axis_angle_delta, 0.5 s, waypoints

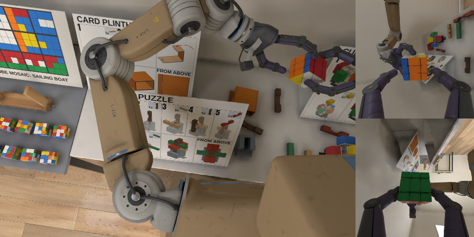R 409 -38 1183, 1 94 -33, -100 1 0, 51, tips 0 -34 146, 0 34 146. L 413 9 1194, -6 -93 -35, 2 35 -94, 76, tips 0 47 146, 0 -46 147. Base. Camera 52 216 1691, 29 6 -95, 25 -97 1

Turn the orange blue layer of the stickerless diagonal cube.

right position: 0.1 0.0 -0.1; rotation: 1.00 -0.02 0.00 5.2; gripper: 3.6; thumb: 0.0 1.6 -0.4; index: 0.0 -2.2 -0.6
left position: 0.1 2.8 0.2; rotation: -0.21 -0.97 -0.16 32.2; gripper: 7.6; thumb: 0.0 0.0 0.0; index: 0.0 0.0 0.0
base: 0.0 0.0 0.0
